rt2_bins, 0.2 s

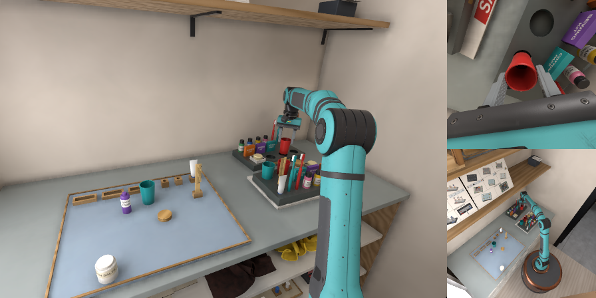R 768 -376 110, 0 0 -100, 71 71 0, 52. Camera -88 405 557, 81 -41 -42, -43 -90 5

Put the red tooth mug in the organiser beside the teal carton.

0 128 129 128 128 128 128 144
